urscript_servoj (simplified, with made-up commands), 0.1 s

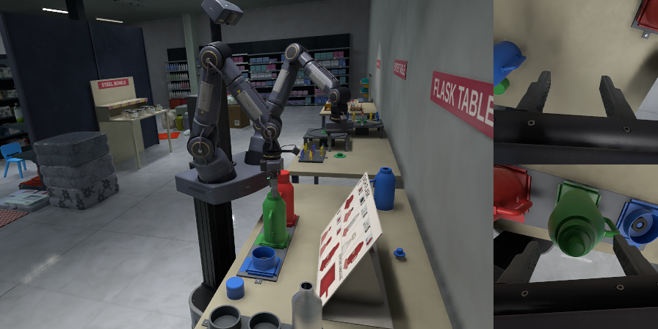R joints -38 29 -21 125 -16 35 -12, 341 -112 229, 0 0 -100, 70 -72 0, 90. L joints 3 16 4 109 -25 58 -41, 409 252 307, -1 0 -100, -83 -56 1, 60. Torso joints 584. Base. Camera 1062 -987 690, -67 68 -30, 73 68 -6
right: servoj([-0.6669, 0.5023, -0.3691, 2.1882, -0.2709, 0.6161, -0.2110])
right: rq_move(47)
left: servoj([0.0569, 0.2822, 0.0701, 1.9048, -0.4442, 1.0145, -0.7150])
left: rq_move(116)
set_torso([0.584])
set_base([0.000, 0.000, 0.0000])

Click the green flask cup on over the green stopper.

right: servoj([-0.6810, 0.4559, -0.3696, 2.1764, -0.2729, 0.6750, -0.2111])
left: servoj([0.0915, 0.2949, 0.0538, 1.8875, -0.4438, 0.9973, -0.7494])
left: rq_move(84)
set_base([0.000, 0.000, -0.0001])
